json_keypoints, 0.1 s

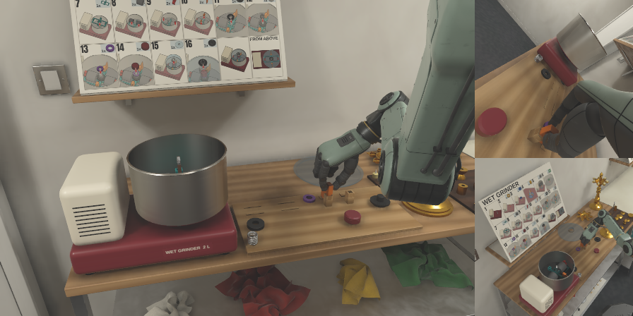R 319 -470 74, 20 -15 -97, 79 61 7, 3, tips 20 39 148, 22 70 151, 8 52 89, -13 48 80. Base. Camera 115 381 562, 45 -78 -43, -87 -49 -3
{"arm": {"points": [294.9, -452.2, 190.1, 309.7, -477.3, 73.2, 327.5, -463.5, 74.6], "thumb": [20.0, 39.2, 148.4], "index": [21.6, 69.7, 150.7], "middle": [8.2, 52.2, 89.1], "ring": [-13.4, 48.1, 79.5]}, "base": [0.0, 0.0, 0.000]}

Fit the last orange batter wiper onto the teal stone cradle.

{"arm": {"points": [294.8, -452.2, 189.7, 310.6, -476.5, 72.9, 326.4, -464.3, 74.2], "thumb": [22.0, 65.2, 138.4], "index": [26.6, 42.7, 137.7], "middle": [8.2, 52.2, 85.2], "ring": [-13.4, 48.1, 76.5]}, "base": [0.2, 0.0, 0.000]}
